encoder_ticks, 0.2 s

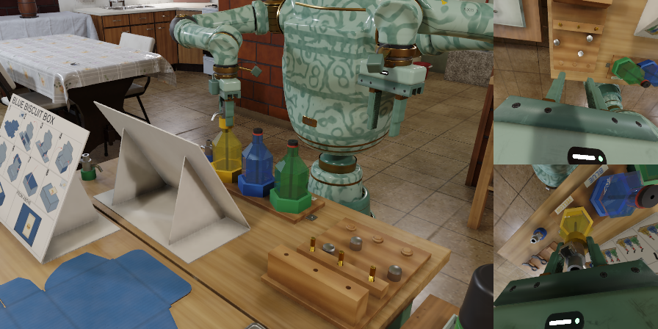R joints 90 30 -89 116 119 -111 -40, 399 -87 190, 0 0 -100, 31 95 -1, 40. L joints 141 81 -123 116 140 -118 73, 391 410 307, 1 -1 -100, 0 -100 1, 39. Torso joints 318. Base. Camera 1096 867 590, -57 -71 -42, -78 63 1
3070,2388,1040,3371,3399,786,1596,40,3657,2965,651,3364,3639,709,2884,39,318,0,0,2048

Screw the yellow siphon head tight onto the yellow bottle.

3068,2391,1043,3372,3397,789,1592,67,3657,2965,651,3365,3639,709,2884,39,318,0,0,2048
